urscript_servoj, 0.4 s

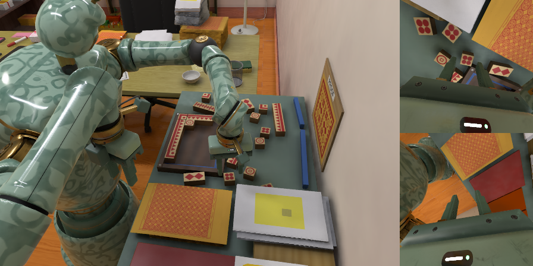R joints 138 57 -78 133 -99 132 -36, 337 -221 1041, 0 -1 -100, 94 -33 0, 39. L joints 112 6 -95 80 128 -104 30, 543 -26 860, 1 0 -100, -97 -23 -1, 47. Torso joints 178. Base. Camera 593 -574 1511, -17 72 -68, 98 17 -6
servoj([2.4067, 1.0000, -1.3590, 2.3297, -1.7231, 2.3107, -0.6258]) # right
rq_move(164) # right
servoj([1.9599, 0.0977, -1.6638, 1.3986, 2.2420, -1.8135, 0.5247]) # left
rq_move(147) # left
set_torso([0.178])
set_base([0.000, 0.000, 0.0000])

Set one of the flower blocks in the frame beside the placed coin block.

servoj([2.4068, 1.0009, -1.3586, 2.3301, -1.7228, 2.3108, -0.6260]) # right
servoj([1.9118, 0.1091, -1.6750, 1.4158, 2.1861, -1.7767, 0.5159]) # left
set_base([0.000, 0.000, -0.0001])
